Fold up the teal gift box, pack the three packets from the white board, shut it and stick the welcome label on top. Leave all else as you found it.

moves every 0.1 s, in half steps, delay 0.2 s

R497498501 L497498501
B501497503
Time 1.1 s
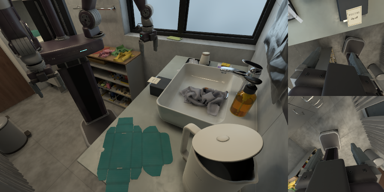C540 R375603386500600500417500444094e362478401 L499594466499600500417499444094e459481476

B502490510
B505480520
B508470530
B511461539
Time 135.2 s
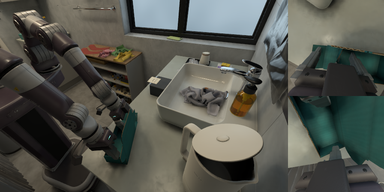C540 R462632314538592492590461481000e396525325 L471640357541591494484500401094e407540390

L500514500
L499512497497500503500
L498512495497500503494
L498510495502500501500
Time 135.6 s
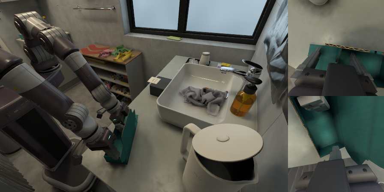C540 R462632314538592491590461481000e397525325 L471643356541591494484500401094e407542389

L498508495507502499500
L498504495512500499500
L497502497516500498500
L497500497519500497500
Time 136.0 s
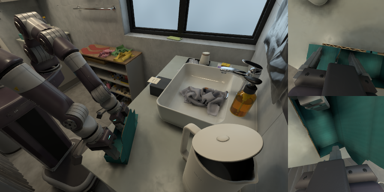C540 R462632314538592491590461481000e397525325 L471642356541591496484502401087e407543388

L498498495521500498500
L498498495523500497500
L498498495522500499497
L499502497513500499500
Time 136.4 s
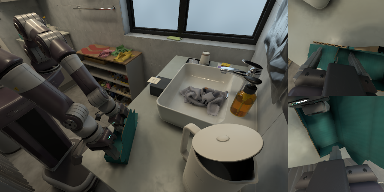C540 R462632314538592491590461481000e396525325 L471641355543590506485514402087e405544385

hold
L499506502
hold
hold
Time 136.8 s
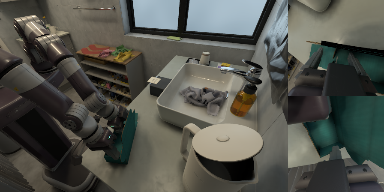C540 R462632314538592492590461481000e396525325 L471640354544588515485524404083e405546382

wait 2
L498478504481500509500
L499452513460498515510
L504448530451498518500
L507468549451500518500
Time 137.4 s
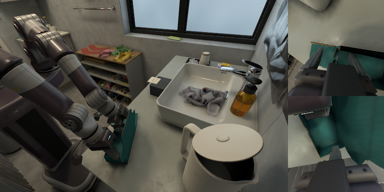C540 R462632314538592492590461481000e396525325 L471637355541591507484514402089e405544383

L512488562455502517500
L514502567460500515500
L511520544465500511500
L504530515466502507500
